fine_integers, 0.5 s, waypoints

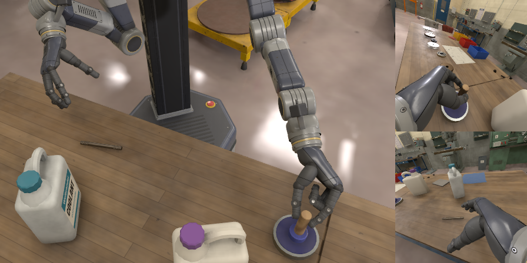R 333 -325 118, 51 51 -70, 73 -68 3, 96, tips 15 -12 123, 21 106 124, 4 106 125, -13 107 122, -28 104 102. L 820 45 90, 54 -66 -53, -79 -62 -4, 7, tips 16 -31 124, 15 -62 125, 7 -44 68, -10 -41 61, -21 -40 55. Camera 1066 -250 705, -63 20 -75, 31 95 -1
33304,-32500,11841,-24309,-10718,-10475,9600,1493,-1201,12307,2112,10563,12425,394,10632,12533,-1255,10667,12163,-2815,10435,10224,81999,4529,8981,21877,-10914,12417,727,1642,-3101,12404,1526,-6235,12535,663,-4423,6817,-986,-4085,6111,-2125,-4006,5504

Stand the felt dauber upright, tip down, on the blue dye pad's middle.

33318,-32507,11829,-24310,-10724,-10481,9600,1492,-1200,12307,2112,10562,12425,393,10631,12533,-1256,10666,12164,-2816,10434,10224,80625,6201,10152,21901,-10887,12366,2253,1544,-1714,12414,1438,-7628,12538,663,-4421,7014,-986,-4085,6311,-2125,-4006,5704
